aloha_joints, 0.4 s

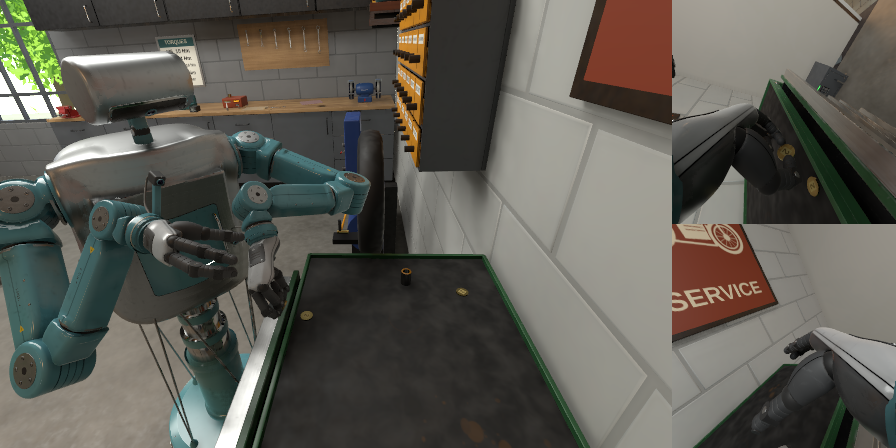R joints 48 12 -43 139 -4 -85 105, 475 6 1197, 51 81 -28, 86 -47 21, 96, tips 15 -12 123, 21 106 124, 4 106 125. L joints 75 34 -73 132 -146 92 -145, 455 81 1013, 34 26 -90, -72 69 -7, 11, tips 18 -28 107, 18 -64 109, 6 -44 65. Torso joints 312. Camera 898 -126 1460, -69 54 -49, 64 77 -5
[1.310, 0.586, -1.268, 2.302, -2.556, 1.599, -2.529, 0.11, 0.018, -0.028, 0.107, 0.018, -0.064, 0.109, 0.006, -0.044, 0.065, 0.834, 0.204, -0.746, 2.422, -0.070, -1.488, 1.832, 1.00, 0.015, -0.012, 0.123, 0.021, 0.106, 0.124, 0.004, 0.106, 0.125, 0.312]

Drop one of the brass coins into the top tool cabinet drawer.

[1.390, 0.491, -1.549, 2.233, -2.688, 1.599, -2.435, 0.00, 0.017, -0.031, 0.105, 0.019, -0.059, 0.107, 0.006, -0.044, 0.065, 0.838, 0.202, -0.744, 2.424, -0.067, -1.492, 1.831, 1.00, 0.015, -0.012, 0.123, 0.021, 0.106, 0.124, 0.004, 0.106, 0.125, 0.311]
